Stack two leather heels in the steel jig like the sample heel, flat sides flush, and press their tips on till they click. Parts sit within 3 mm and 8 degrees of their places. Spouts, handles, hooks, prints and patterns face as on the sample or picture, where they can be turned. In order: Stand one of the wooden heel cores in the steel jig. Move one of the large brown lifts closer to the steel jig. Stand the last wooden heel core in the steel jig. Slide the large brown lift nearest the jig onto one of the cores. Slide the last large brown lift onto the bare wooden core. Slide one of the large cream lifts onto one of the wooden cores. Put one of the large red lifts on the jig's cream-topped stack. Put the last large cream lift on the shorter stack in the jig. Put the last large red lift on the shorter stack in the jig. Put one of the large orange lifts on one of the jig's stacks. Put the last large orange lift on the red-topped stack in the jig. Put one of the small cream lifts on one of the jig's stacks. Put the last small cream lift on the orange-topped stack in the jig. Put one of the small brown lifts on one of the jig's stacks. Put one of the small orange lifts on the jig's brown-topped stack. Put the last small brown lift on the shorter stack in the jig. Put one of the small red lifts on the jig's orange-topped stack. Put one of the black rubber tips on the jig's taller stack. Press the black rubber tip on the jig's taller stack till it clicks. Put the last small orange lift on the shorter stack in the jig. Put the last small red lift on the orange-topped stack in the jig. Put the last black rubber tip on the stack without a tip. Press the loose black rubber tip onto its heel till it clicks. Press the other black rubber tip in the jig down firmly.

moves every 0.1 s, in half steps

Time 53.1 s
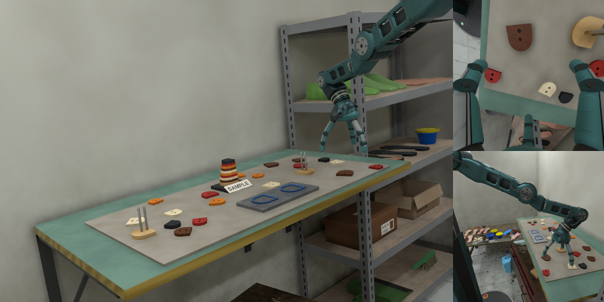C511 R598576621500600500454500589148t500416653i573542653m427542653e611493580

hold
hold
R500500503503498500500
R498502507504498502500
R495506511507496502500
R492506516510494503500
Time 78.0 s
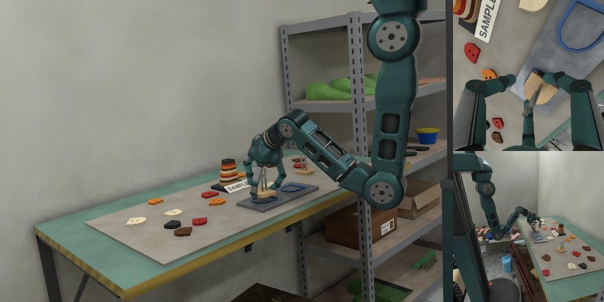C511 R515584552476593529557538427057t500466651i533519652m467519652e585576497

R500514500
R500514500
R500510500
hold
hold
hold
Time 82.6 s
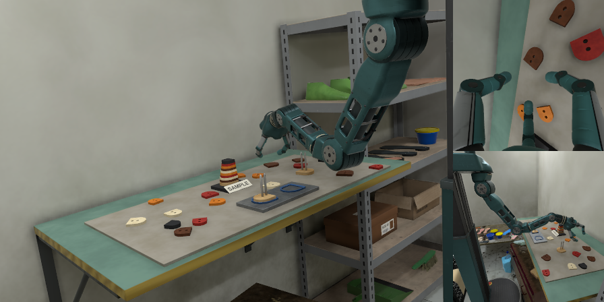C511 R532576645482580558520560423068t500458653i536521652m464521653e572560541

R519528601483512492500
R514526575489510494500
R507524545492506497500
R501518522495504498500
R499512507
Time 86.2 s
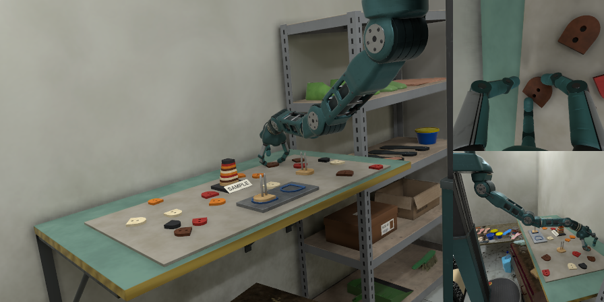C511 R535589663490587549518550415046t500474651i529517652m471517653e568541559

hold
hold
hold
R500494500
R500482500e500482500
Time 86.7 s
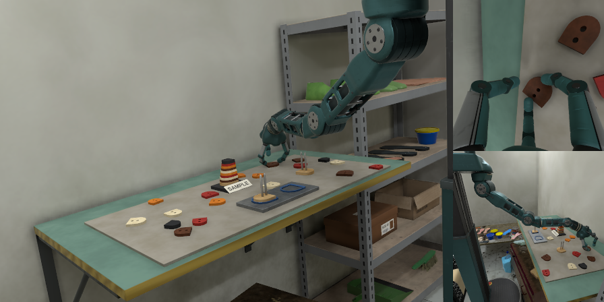C511 R535589663490587549518550415045t500474651i529517652m471517653e568541559

R500470500e500466500
R500456500e500456500
R500448500e500458500
R500448500e500460500
R502456499e500462500
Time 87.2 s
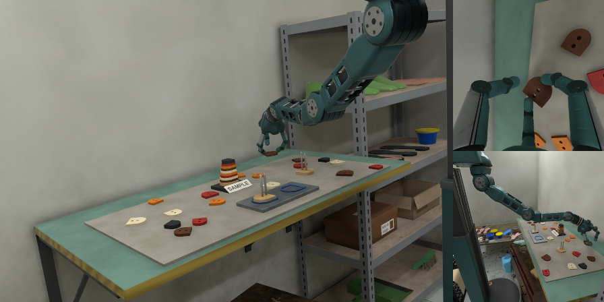C511 R535577663490587549518550415045t500474651i529517652m471517653e568531559

R502460499e500460500
R500458500e500458500
R499460498e500458500
R499460498e500456500
R500456500e500454500
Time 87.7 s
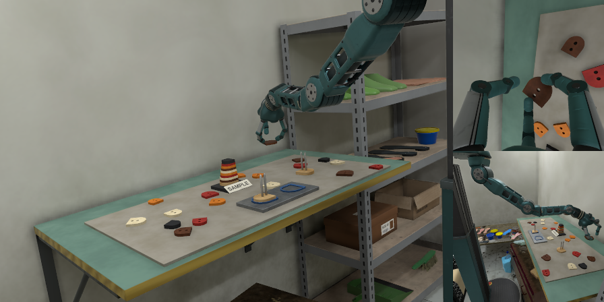C511 R535566663490587549518550415045t500474651i529517652m471517653e568520558

R500456500e500456500
R500456500e500456500
R500458500e500456500
R500464500e498456501
R500478500e498464501
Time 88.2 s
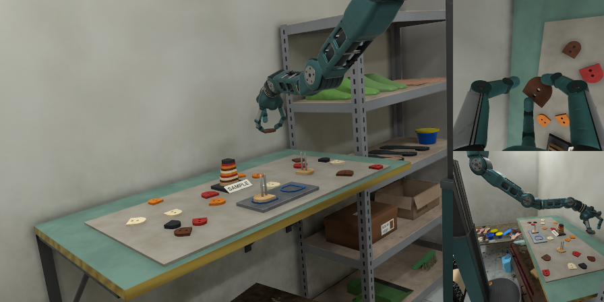C511 R535556663490587549518550415045t500474651i529517652m471517653e568508559

hold
hold
hold
hold
hold
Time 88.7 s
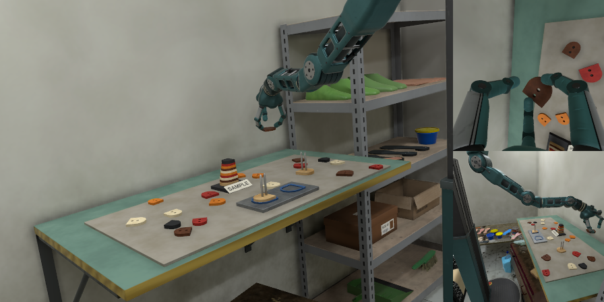C511 R535554663490587549518550415045t500474651i529517652m471517653e568506559

hold
hold
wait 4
R504492489500502500500
R511486475
R523494448
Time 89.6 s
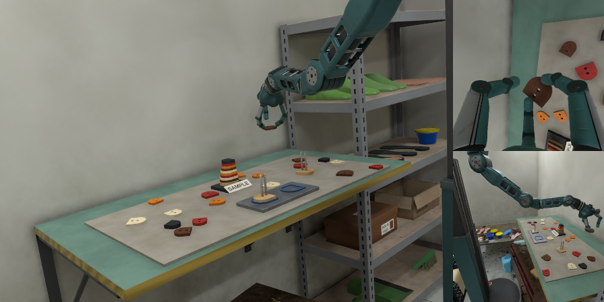C511 R536552660490587549517550415045t500474651i529517652m471517653e569510556

R536504423500502500500
R544516402
R549526388500502500500
R554538380
R554544380498502501500
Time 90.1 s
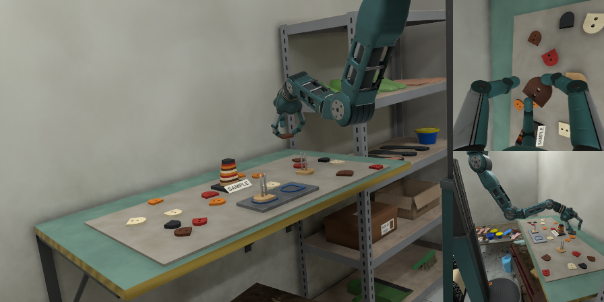C511 R549559632491586550516550415045t500474651i529517652m471517653e579532531

R553550382
R553556382499504498500
R552564385
R548570391500502500500
R541574410
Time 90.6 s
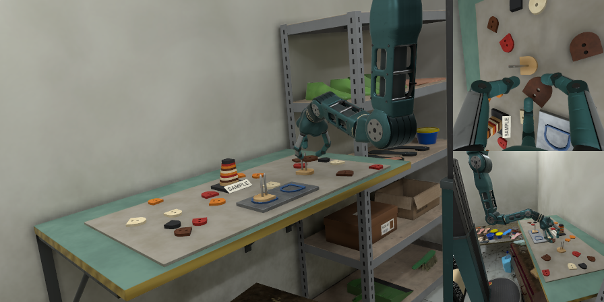C511 R562575601492586550514550415045t500474651i529517652m471517653e591542499

R532572433
R520558461
R507542482
R500522496
R499510498
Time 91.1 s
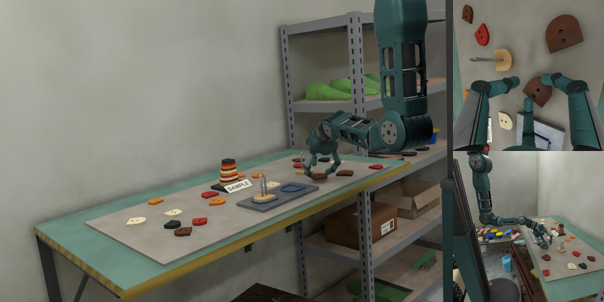C511 R566586594492586550514550415045t500474651i529517652m471517653e595542488

hold
hold
hold
hold
hold
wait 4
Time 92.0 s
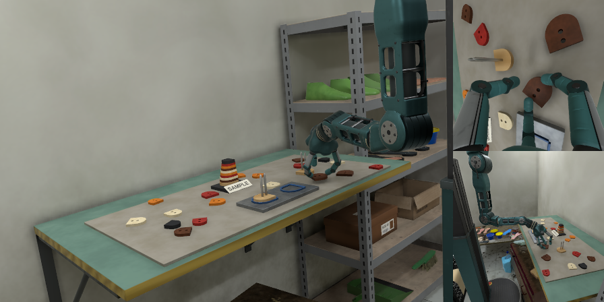C511 R566586594492587549514550415045t500474651i529517652m471517653e595542488

hold
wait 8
R499502503496498500500
R500504504492496501500
R500508504
R501510502
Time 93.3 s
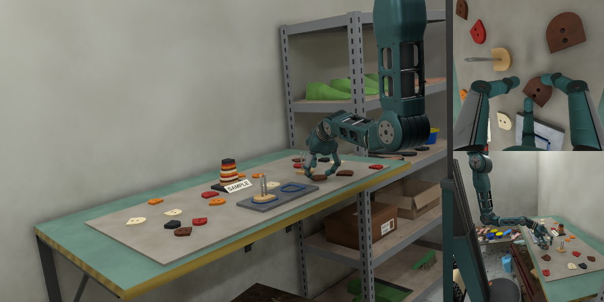C511 R566588594490588546515547413045t500474651i529517652m471517653e594542490

R500510500
R500510500
hold
hold
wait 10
R500500500t500499500i493496498m508496497
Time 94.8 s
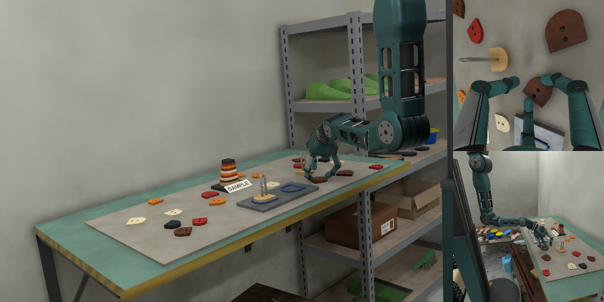C511 R566589594490588546515547413045t500474651i529517652m471517653e594542490

R500498500t500494501i498499499m503499499
Rt500487502i504502500m496502500
R500494500t500485502i507504500m492504500
R500484500503502501500i508505500m491505500
R500476500503508501500t500495500i505503500m494503500
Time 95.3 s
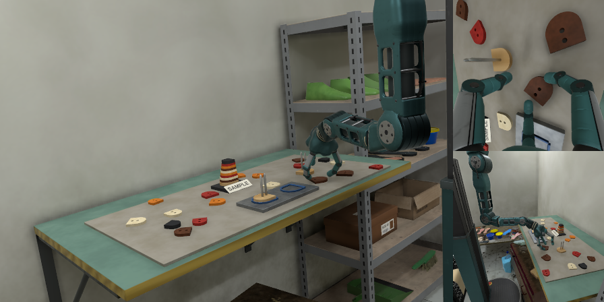C511 R566587594491588547514548413066t500458653i536521652m464521653e594542489

R498476501503520503500m498501500
R495480504503534503500
R495484509504552505500
R495484513506566508500
R496482515508576514500
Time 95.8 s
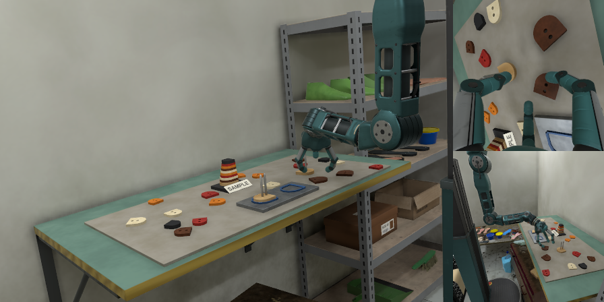C511 R565582596507586551474551418068t500458653i537521652m463521653e592542495

R494480516511584519500
R495484513513588525500
R495486513514588531500
R498488514517586538500
R498490514518582545500
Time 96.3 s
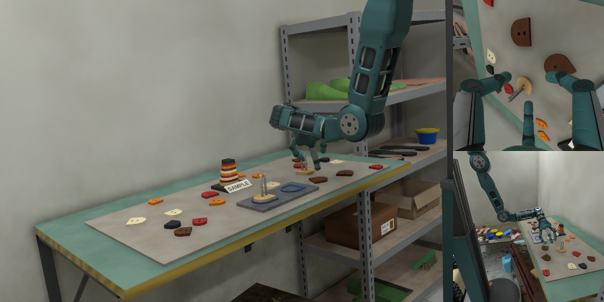C511 R564578600522584550418544464068t500458653i537521652m463521653e578538512

R499492512520576550500
R500492511524572553500
R502492510526566558500
R500492511530562563500
R501494508529558566500
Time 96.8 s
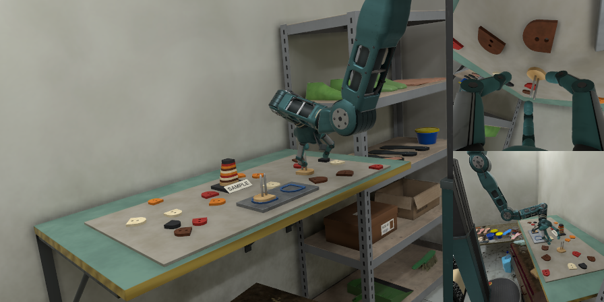C511 R564576603511580559407488534068t500458653i537521652m463521653e575536520

R502496510525554570500
R501494513517552573500
R499494513509550575500
R499496513501550576500
R499496513495550577500
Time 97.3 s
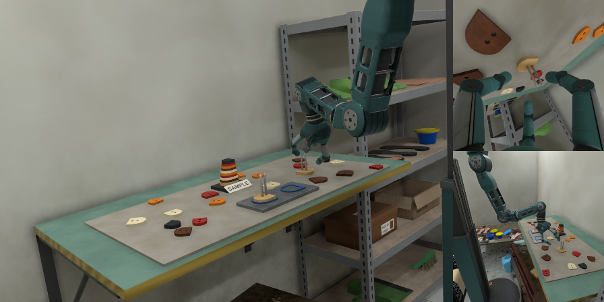C511 R563575607490574566460436565068t500458653i537521652m463521653e583537519

R499496513487552574500
R498498514480554573500
R498498514473556567500
R498498514465558559500
R496498515457560552500
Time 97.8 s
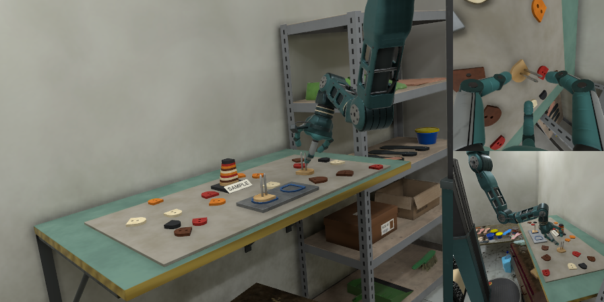C511 R563574610477578558537452580068t500458653i537521652m463521653e589535526

R496498515451564542500
R496500515447568534500
R496502515449572529500
R498502514454576525500
R497504512458580519500
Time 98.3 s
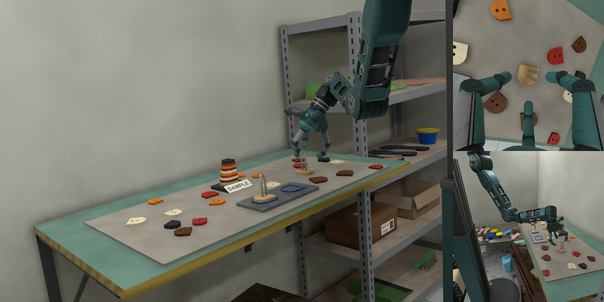C511 R562575614483593532589501546068t500458653i537521652m463521653e591530537

R497506512463584514500
R495510513467588508500
R495514513469588505500
R495518513472588501500
R497524512475580498500
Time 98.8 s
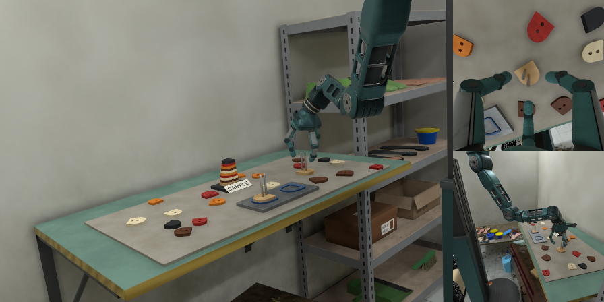C511 R561578616494599514596509473068t500458653i537521652m463521653e588529538

R497530512479570496500
R497530508483550497500
R499528503488528497500
R500518500492512497500
R500508500
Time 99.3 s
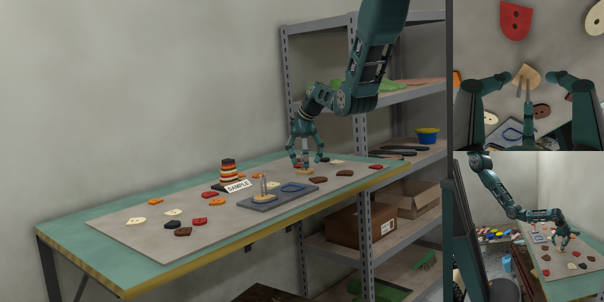C511 R561585618500600499578499437068t500458653i537521652m463521653e585526542

hold
hold
hold
R501516502503498501500t500503500i497499500m503498500
R499530503503496501500t500503499m504498499
R499532503t500506499i493496499m508496498
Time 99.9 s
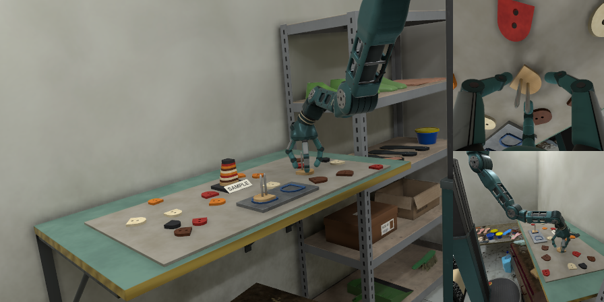C511 R561590618500600501579500439063t500460652i535520652m466520652e585526542

R499524503500498500500t500501500i499500500m501499500
R500516500t500504500i496498500m504498500
R500510500t500499501i502501501m498501501
R500506500
Rm497502500
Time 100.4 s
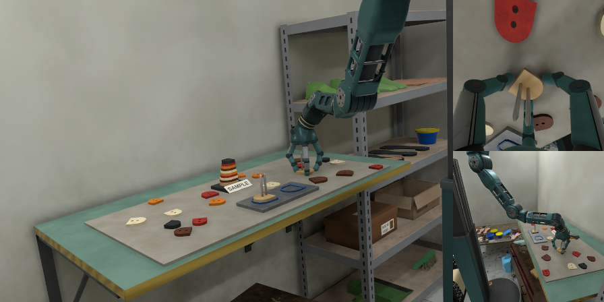C511 R561592618500600501579500439057t500462653i532518652m469518652e585526543

Rt500499500m497502501
hold
Rt500498500i503502501m497502501
Rt500499500m496502501
hold
Ri504502501
Rt500503500i499500501m500500501
R500502500t500509500i493496500m506497501
R500500500t500503500i499499500m501500500
R500500500t500504499i493496498m507496498
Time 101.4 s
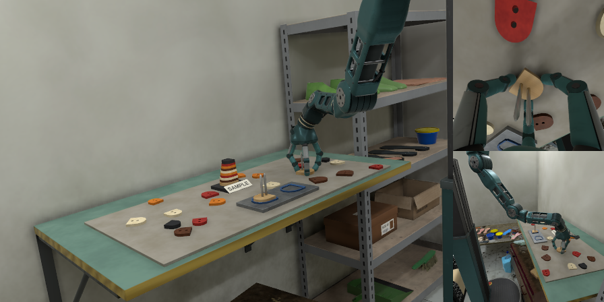C511 R561592618500600500579500439053t500466653i529517653m469518653e585526543

Rt500505498i492495497m509495497
hold
R500496500m508495498
R498486496503496501500
R498476495503488501500
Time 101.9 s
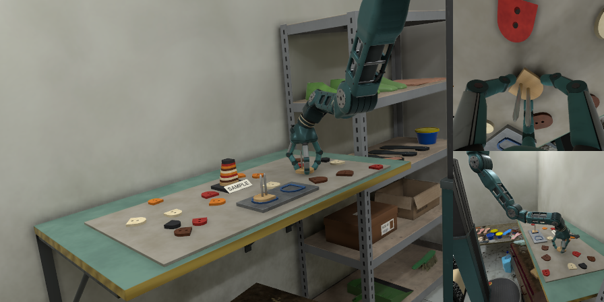C511 R561591618500600501581501441050t500467652i528516652m471517652e585526542

R495476485504464500500
R491478475509442500500
R489484470511428500500
R489486470513426499500
R489490470514424498500
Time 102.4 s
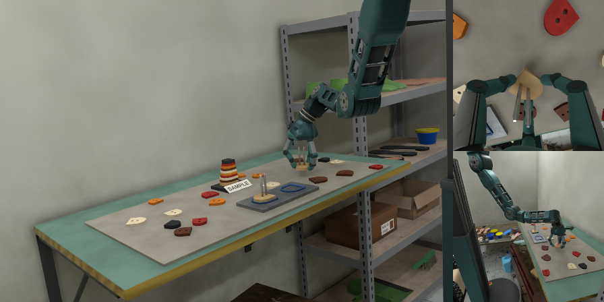C511 R559586613498600509599503487050t500467652i528516652m471517652e586528540

R489492470515424495500
R488492473519426494500
R487492471521426493500
R489494470523428492500
R489496470526430490500
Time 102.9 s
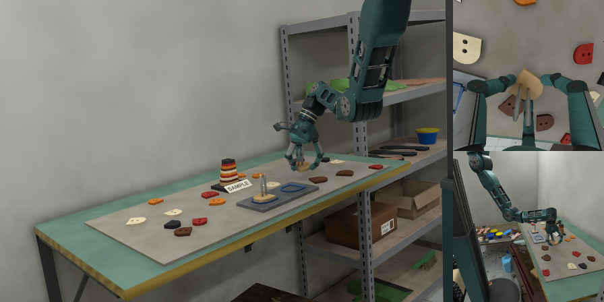C511 R555584604491596526581492558050t500467652i528516652m471517652e586531535

R489496470530432489500
R489496470534432487500
R490496472537434484500
R490498472540436482500
R491498469539438480500
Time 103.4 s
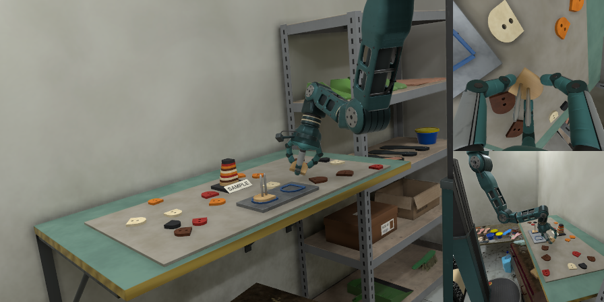C511 R552583598482587547537462585050t500467652i528516652m471517652e585536523

R489498470538438477500
R489496470533438470500
R488496473527440466500
R488498473522438462500
R487498471520438461500
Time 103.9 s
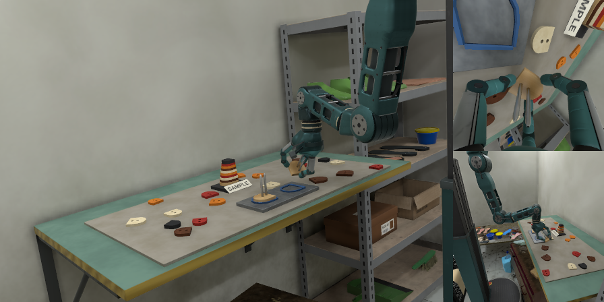C511 R549582590474578557475437574050t500467652i528516652m471517652e585540511

R486498469517438460500
R487498471517438460500
R490498472512438458500
R488500473507438457500
R486498473503438457500
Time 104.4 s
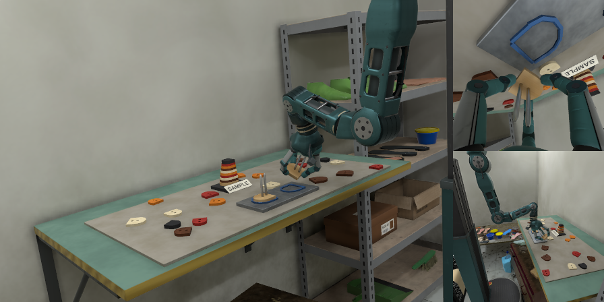C511 R546582582472582550416454529050t500467652i528516652m471517652e584540506

R487500475498438457500
R488500477492438458500
R488500477487438460500
R487502475483438462500
R487502475481436462500
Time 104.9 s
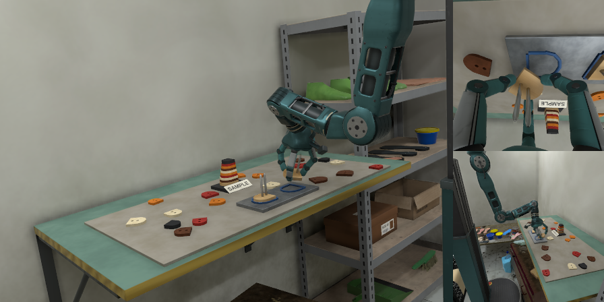C511 R542582575483595527403489478050t500467652i528516652m471517652e580540508

R488504477478434466500
R488506479478434470500
R489508481479442477500
R492510482480452480500
R494510487485468487500
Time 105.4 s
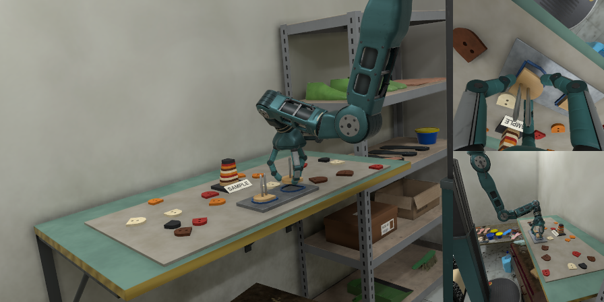C511 R540584569497600505424501435050t500467652i528516652m471517652e576538510

R498508495490482493500
R499506498495492498500
hold
R500500500500500500500
R500498500
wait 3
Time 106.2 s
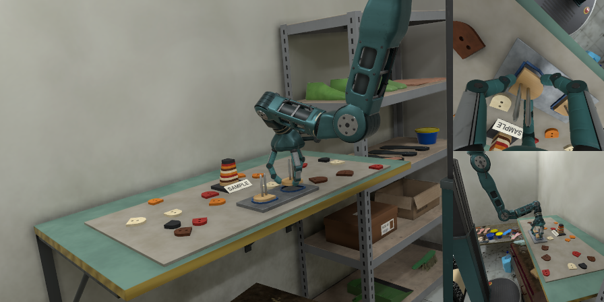C511 R540585568500600500430500429050t500467652i528516652m471517652e575538511

R501502497499502498500i494495498m508495498
R501506497i494495498
R501512497i494495498m508495498
R500516500i494495498m508495498
R500514500i494495498m508495498
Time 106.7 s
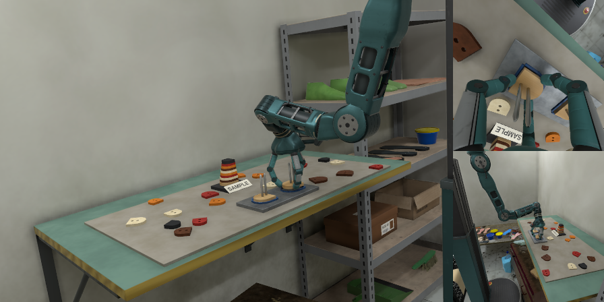C511 R540588568501600500429500429050t500467652i528516652m471517652e575538511

R500508500i494495498m508495497
Ri494495498m508495497
R502504499i494495498m507495498
Ri494495498m507495498
Ri494495498m507495498
Ri494495498m507495498
Ri494495498m507495498
Ri494495498m507495498
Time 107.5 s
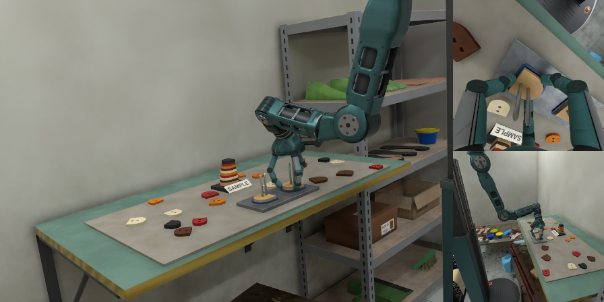C511 R540589568500600500429500429049t500467652i528516652m471517652e575538510

Ri494494498m507495498
Ri494494498m507495498
Rt500503500i495496499m505496499
R500502500t500501500i498499500m502499500
R500500500t500499500i501500500m499500500
R500498500i501501500m499501500
R500496500t500498500i502501500m498501500
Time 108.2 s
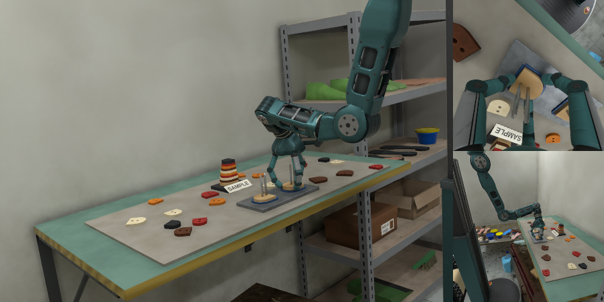C511 R540588568501600500429500429053t500465652i529517652m469518652e575538510

Rt500498500i502501500m498501500
Rt500495500i505503500m496502500
Rt500495500
Ri504502500m497502500
hold
hold
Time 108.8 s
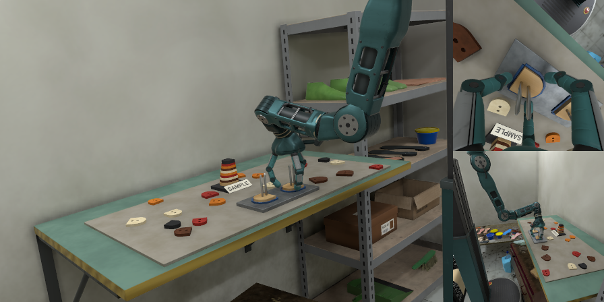C511 R540588568501600500429500429064t500460652i535520652m465520652e575538511

hold
R500480500503500501500t500498500i502501500m498501500
R500458500506500504500
R501426497516504511500
R504406498526510519500
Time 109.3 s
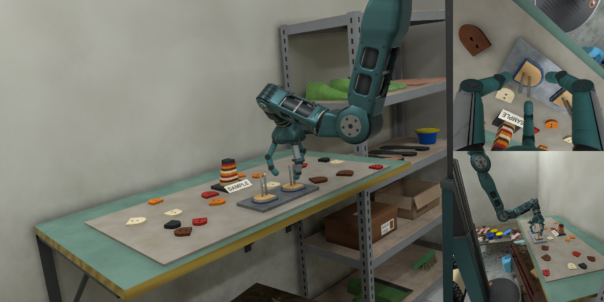C511 R540576568495600508428502431067t500458652i536521652m464521652e576539509

R509416500537530529500
R515442504543550538500
R517464508542560545500
R516478511535562548500
R514486511528562553500
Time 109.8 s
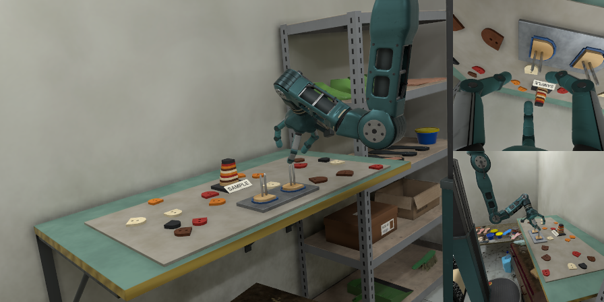C511 R543564571474583549405488471068t500458652i536521652m463521652e586541500

R515490513523562557500
R517492514515562559500
R518494516505560561500
R516496517495558562500
R517498519488556562500
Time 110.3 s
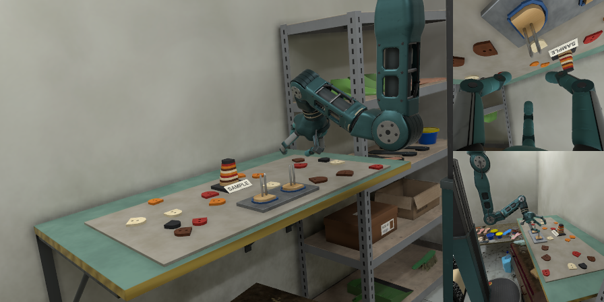C511 R547561575468563571423439520068t500458652i536521652m463521652e592542494

R517502519482552563500
R519504518476550565500
R520504520473546567500
R520506520470544566500
R520510520464542566500
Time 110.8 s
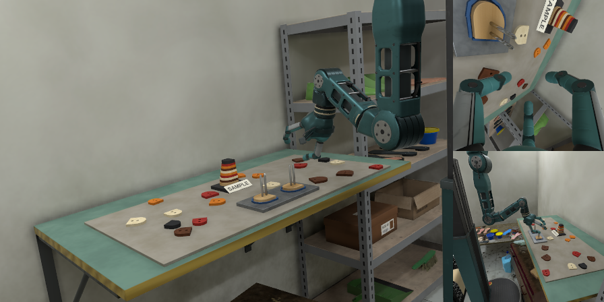C511 R552563580464560571486421559068t500458652i536521652m463521652e593542494

R517512519460538568500
R517514519457538565500
R518516520453536561500
R517518519448536556500
R515520519447538552500
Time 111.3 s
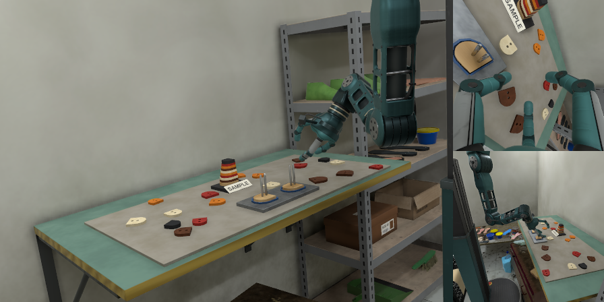C511 R557567585452565559547462580068t500458652i536521652m463521652e593541501

R514522518443540543500
R514524518437540537500
R512524517429538523500
R509526516423536510500
R507528515421534500500
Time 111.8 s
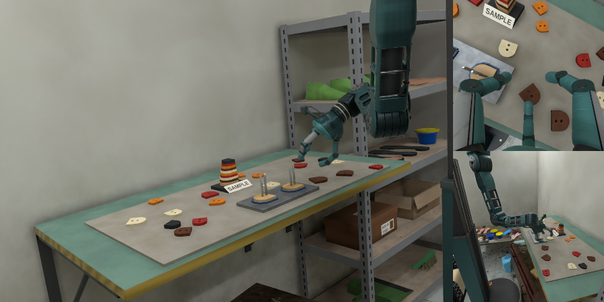C511 R560575589453583530577522560068t500458652i536521652m463521652e595539515

R505532511423532495500
R504534509432526489500
R501532508444520488500
R500526504462512488500
R501518502477504493500
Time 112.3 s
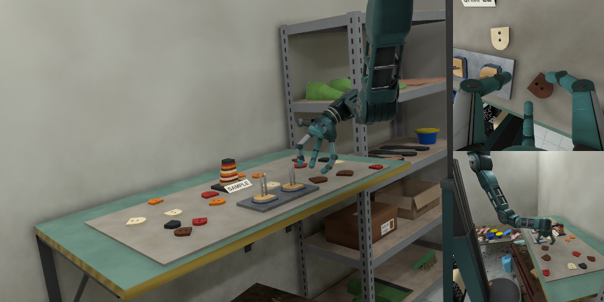C511 R561583590463592492588538528068t500458652i536521652m463521652e595532533

R502508499489500496500
R500502500497500499500
hold
hold
hold
R500514500500502500500
